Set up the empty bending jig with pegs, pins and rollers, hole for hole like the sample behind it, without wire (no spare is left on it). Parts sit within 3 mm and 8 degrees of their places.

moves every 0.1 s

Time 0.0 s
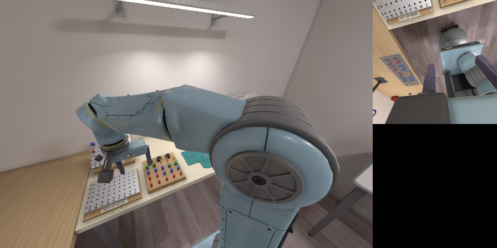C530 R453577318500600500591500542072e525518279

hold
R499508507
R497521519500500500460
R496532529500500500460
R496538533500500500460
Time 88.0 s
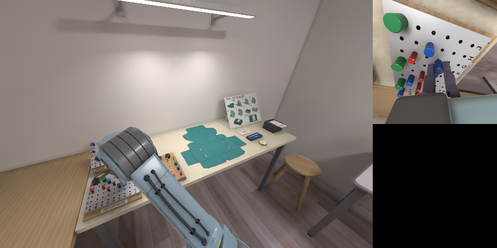C530 R419642352500600500582500443014e469545306

R500510500
R500506500
R500502500
hold
hold
R500501500500500500510
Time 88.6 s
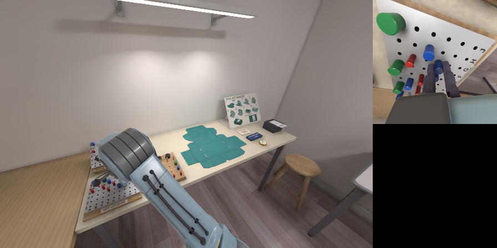C530 R419644352500600500582500443015e468546306

R500501500500500500505
hold
hold
R500498500
R499495501
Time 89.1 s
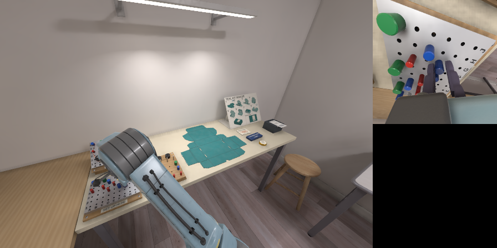C530 R419644352500600500582500443019e469546306

R499488501
R500478500
R508475501501496500500
R523481504501489500500
R535491506500484500500
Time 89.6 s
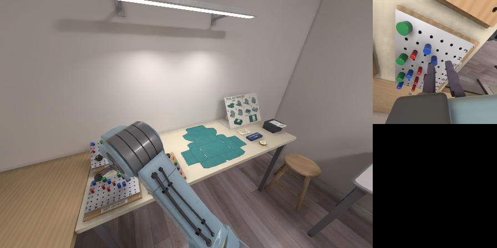C530 R426634353500600500588500452019e475541305

R539496507499483500500
R538499506500483499500
R539500506500483499500
R538500506500483500500
R539499507500483500500
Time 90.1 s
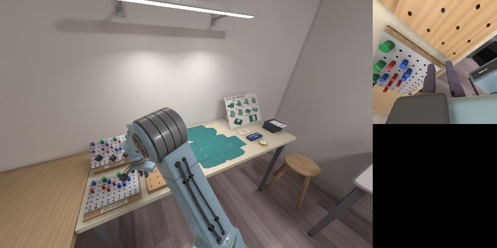C530 R447633357500600500599500483019e488533307

R538500506500483500500
R538500506500484500500
R539500507500483499500
R538500507500483499500
R538501506500483500500
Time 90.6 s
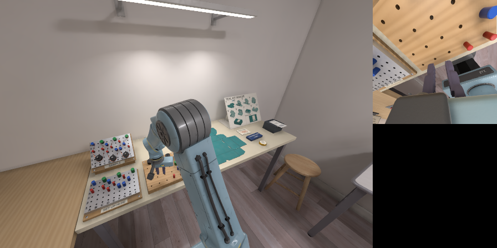C530 R469633361500600500599500516019e501528309

R539502506500483500500
R535503506500484500500
R528506505500483500500
R518508503500487499500
R507510501500494499500
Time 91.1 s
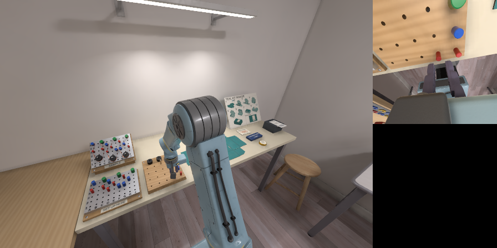C530 R483636363500600500591500542019e510527312

R501509500
R500505500
R500502500
hold
hold
hold
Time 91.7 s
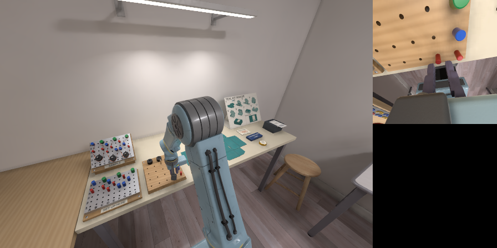C530 R483638363500600500590500543019e509528313

R500508500
R500515500
R501515500
R501510500500500500481
R501506501
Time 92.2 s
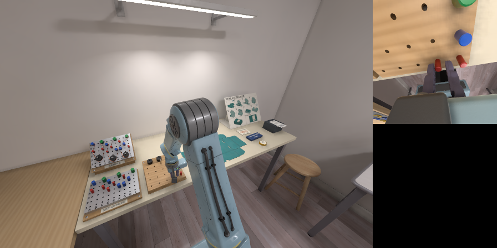C530 R484644363500600500591500542019e507530317

R501502501
hold
R500499500
R500492500
R498483500
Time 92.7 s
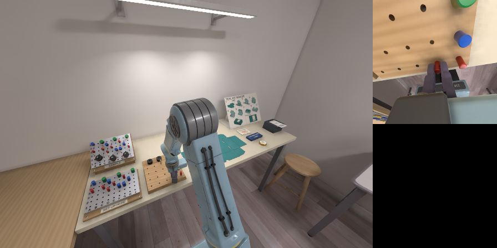C530 R484643363500600500591500542010e507530316

R489478498
R477478497
R465484495
R457491494
R454497493
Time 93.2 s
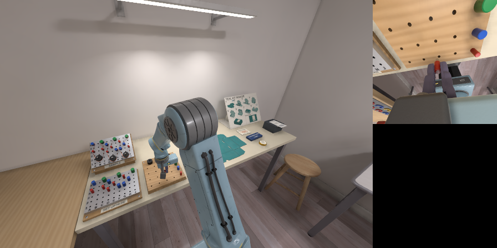C530 R472634362500600500591500542010e504528311

R454500493
R454501494
R454500494
R455501493
R455502493
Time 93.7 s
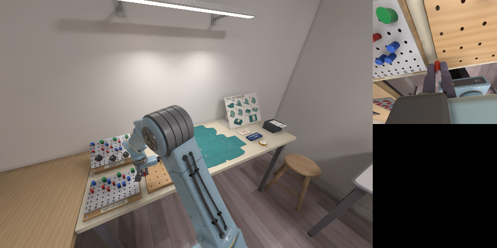C530 R444634357501600500591499542010e491534312

R461505495
R469508496
R483510498
R495510499
R500507500
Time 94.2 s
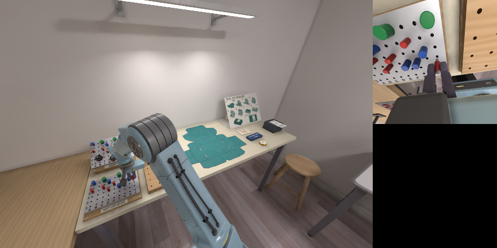C530 R431638355500600500590500543010e482539313

hold
R501501500
hold
hold
hold
R500502500
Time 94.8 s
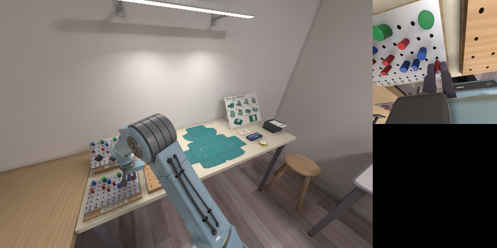C530 R431639355500600500591500543010e482540314

R500504500
R500505500
R500506500
R500509500
R500510500
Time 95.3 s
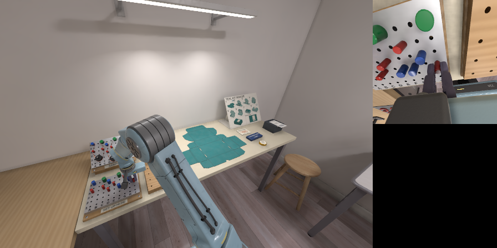C530 R431643355500600500591500543010e481541315

R500506500
hold
hold
R500501500500500500510
R500501500500500500505
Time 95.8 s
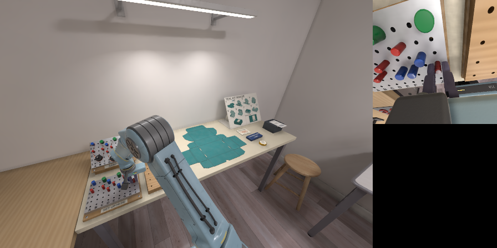C530 R431644355500600500591500543013e480541315

hold
hold
hold
hold
R500498500
R499496500
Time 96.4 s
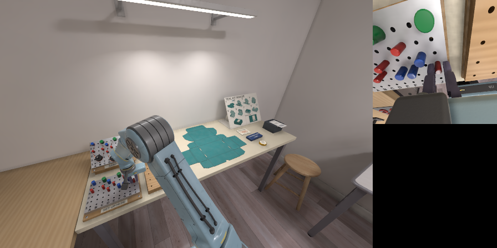C530 R431644355500600500591500542015e480541315

R499491500
R499486500
R504480504
R512473512
R522475522
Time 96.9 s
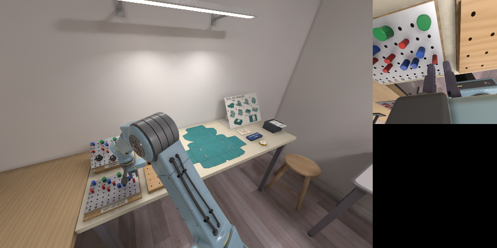C530 R433635358500600500590500543015e485538314

R528484529
R531494533
R533498535
R533500534
R532502534
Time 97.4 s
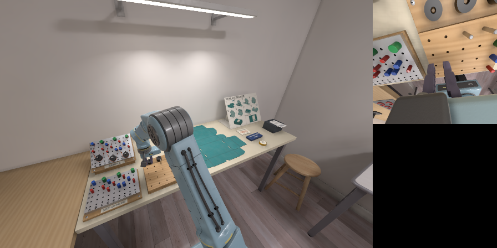C530 R448630374500600500590500543015e493537321

R530504532
R525507526
R517509517
R507510508
R500508501
